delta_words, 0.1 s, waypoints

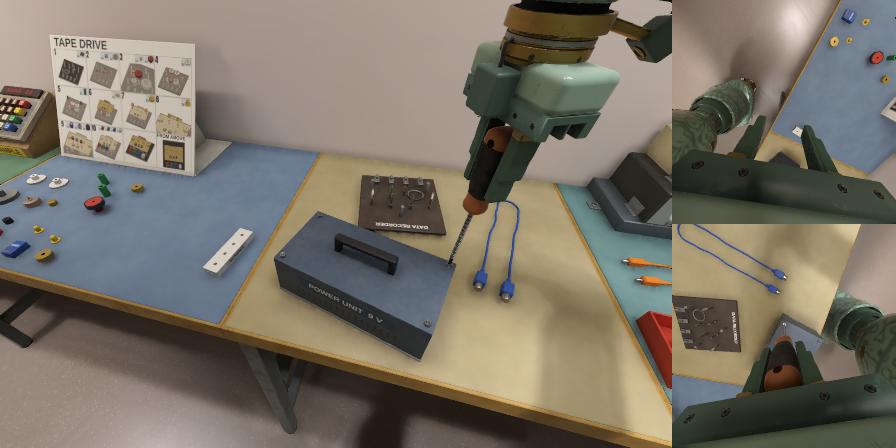R 165 179 263, 0 100 0, 19 0 -98, 32. L -361 129 234, 1 100 -1, 0 1 100, 50. Base. Head 0 43. Camera 1252, 0 68 73, 100 0 0

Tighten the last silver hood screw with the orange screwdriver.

R right 1 down 1 cw 35 close 32 L right 1 B500500500 E497501
